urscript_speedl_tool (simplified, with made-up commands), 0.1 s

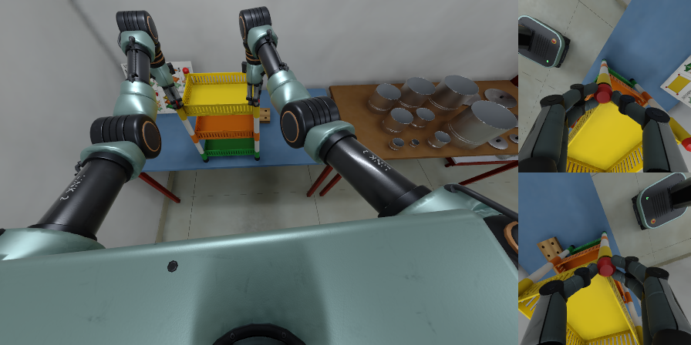R -10 467 550, 0 100 -1, -30 -1 -95, 16, tips 0 -17 144, 12 17 145, -12 17 145. L -318 468 538, -1 100 -1, -55 0 83, 16, tips 0 17 144, 12 -17 146, -12 -16 145. Base. Camera 901, 0 89 45, 100 0 0

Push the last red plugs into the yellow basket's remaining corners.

right: speedl(in_tool([0.000, 0.000, 0.000, 0.00, 0.00, 0.00]), a=5)
right: rq_move(251)
right: set_thumb([0.000, 0.000, 0.000])
right: set_index([0.000, 0.000, 0.000])
right: set_middle([0.000, 0.000, 0.000])
left: speedl(in_tool([-0.002, 0.000, 0.047, 0.00, 0.00, 0.00]), a=5)
left: rq_move(252)
left: set_thumb([0.000, 0.000, 0.000])
left: set_index([0.000, 0.000, 0.000])
left: set_middle([0.000, 0.000, 0.000])
set_base([0.000, 0.000, 0.00])
